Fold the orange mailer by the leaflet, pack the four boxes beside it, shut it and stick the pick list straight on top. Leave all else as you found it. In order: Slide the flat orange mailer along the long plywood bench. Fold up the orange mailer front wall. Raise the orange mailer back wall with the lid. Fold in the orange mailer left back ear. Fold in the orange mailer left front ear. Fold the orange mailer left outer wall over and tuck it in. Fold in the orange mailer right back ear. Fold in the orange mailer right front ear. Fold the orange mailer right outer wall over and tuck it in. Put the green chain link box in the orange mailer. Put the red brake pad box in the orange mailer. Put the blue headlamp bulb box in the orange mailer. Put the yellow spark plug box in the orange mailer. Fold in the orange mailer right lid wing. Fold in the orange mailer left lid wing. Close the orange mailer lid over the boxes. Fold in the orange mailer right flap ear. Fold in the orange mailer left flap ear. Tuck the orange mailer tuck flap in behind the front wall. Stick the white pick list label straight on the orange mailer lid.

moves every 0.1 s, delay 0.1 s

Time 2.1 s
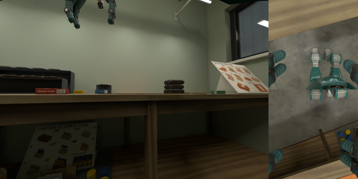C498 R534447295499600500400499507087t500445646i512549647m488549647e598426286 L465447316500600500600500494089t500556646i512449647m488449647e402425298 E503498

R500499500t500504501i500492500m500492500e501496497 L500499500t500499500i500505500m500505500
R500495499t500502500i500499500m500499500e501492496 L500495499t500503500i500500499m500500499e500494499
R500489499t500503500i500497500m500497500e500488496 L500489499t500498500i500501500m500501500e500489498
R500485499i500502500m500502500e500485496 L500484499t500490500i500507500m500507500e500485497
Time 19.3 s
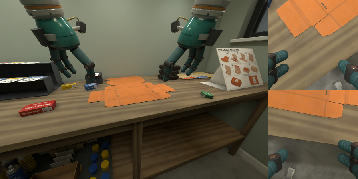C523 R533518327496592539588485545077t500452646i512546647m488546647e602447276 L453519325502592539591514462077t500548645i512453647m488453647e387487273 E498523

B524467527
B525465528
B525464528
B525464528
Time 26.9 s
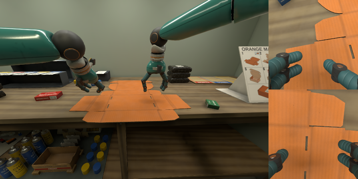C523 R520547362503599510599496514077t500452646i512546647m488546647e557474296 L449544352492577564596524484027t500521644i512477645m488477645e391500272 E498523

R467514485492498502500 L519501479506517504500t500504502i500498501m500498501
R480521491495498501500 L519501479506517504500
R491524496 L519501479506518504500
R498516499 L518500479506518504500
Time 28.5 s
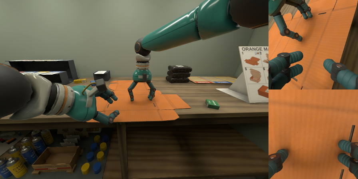C523 R507556357500600500598500518078t500452646i512547647m488547647e546481295 L479546318552553567530562427031t500525646i512476646m488476646e378500260 E498523

L501522494506518504500
L499523496506518504500
L498522497505516504500
L499514498503510502500
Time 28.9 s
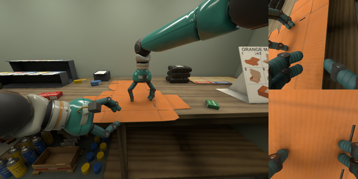C523 R507556357500600500598500518078t500452646i512547647m488547647e546482295 L480556316565551556507570429031t500525646i512476646m488476646e376500258 E498523

hold
hold
L500500500500500500500
R500501500
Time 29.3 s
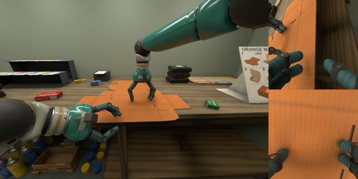C523 R507556357500600500598500518078t500452646i512547647m488547647e546482295 L480558315568550553502572430031t500525646i512476646m488476646e376500258 E498523

R500503500
R499506500
R500509500
R500511500499500501500
R500513500
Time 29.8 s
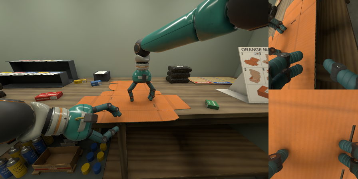C523 R507557357501600501598499517078t500452646i512547646m488547646e544483295 L480558315568550554502572430031t500525646i512476646m488476646e376500258 E498523

R500514500
Rt500500499
Ri500499501m500499501
R500514500
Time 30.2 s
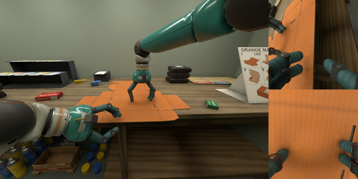C523 R507557357501600500598499517079t500452645i512548646m488548646e544483295 L480559315568550553502572430031t500525646i512476646m488476646e376500258 E498523

Rm500499502
Ri500499502
Rt500500501m500498502
R501514500i500498502 L500500504
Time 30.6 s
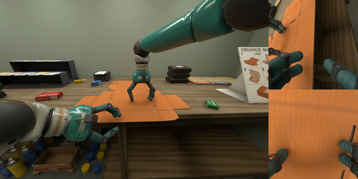C523 R507557357502600501598498517079t500452645i512548646m488548646e543483295 L480558315568550553502572430031t500525646i512476646m488476646e376500259 E498523

Rt500500501 L501504514
Rt500500501 L501506524
Rm500498501 L501498523497499502500
Ri500498501 L501487517494497503500
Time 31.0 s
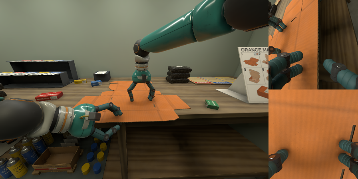C523 R507557357502600501598498517078t500452645i512548647m488548647e544483295 L480560321568551553502571430031t500525646i512476646m488476646e379498263 E498523

L501478513492495505500
R501514500 L501473512489494506500e513445528
L501471517488494507500
Rm500497501 L501474523488495507500t500496499
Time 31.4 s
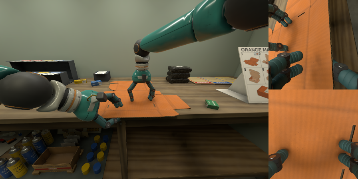C523 R507556357502600501598498517078t500452645i512547647m488547647e544482295 L480551326560563550502561421035t500529646i512476646m488476646e385477274 E498523

L501479528489496507500t500494498
Ri500498501 L500485531490496507500t500492498
L500492532491497505500t500490498
R500515498 L500498533493498504500t500490498
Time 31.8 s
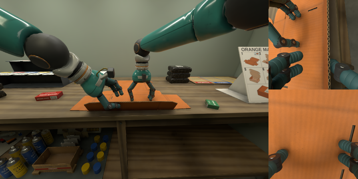C523 R507556358502600501599498517078t500452646i512547647m488547647e544482295 L480544336550575542501548412036t500530646i512476646m488476646e400455282 E498523

R500516498i500498500 L499502531496498503500t500490498
L499505528498498503500
L499505520t500491498e508507505
Rt500502501m500498501 Le502504502
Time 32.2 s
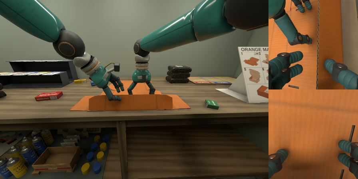C523 R507556358501600501599498517078t500451646i512547647m488547647e544482295 L480545346546580539502543410032t500525645i512476646m488476646e411450286 E498523

hold
hold
R503503500499501503500t500503500i500496500m500496500 L499499497501500500500t500495499i500502500m500502500e502491498
R505489503500502504500t500505499i500494500m500494500 L498496489502501499500t500495500i500504500m500504500e494490495
